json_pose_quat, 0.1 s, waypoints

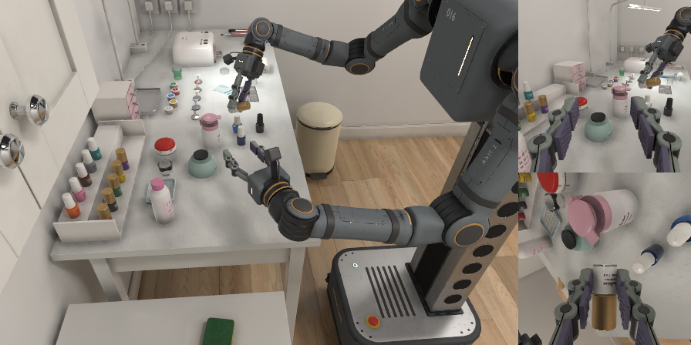R 582 -273 138, 35 55 -76, -58 -51 -63, 24. L 577 54 207, 42 -91 1, -91 -42 1, 56. Camera 594 742 746, -6 -75 -66, -100 8 1
{"right": {"position": [0.582, -0.273, 0.138], "rotation": [0.341, -0.867, 0.360, -0.060], "gripper": 0.024}, "left": {"position": [0.577, 0.054, 0.207], "rotation": [0.383, 0.595, -0.378, 0.597], "gripper": 0.056}}

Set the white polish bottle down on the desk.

{"right": {"position": [0.586, -0.312, 0.138], "rotation": [0.408, -0.767, 0.495, -0.012], "gripper": 0.000}, "left": {"position": [0.577, 0.054, 0.206], "rotation": [0.384, 0.595, -0.378, 0.596]}}
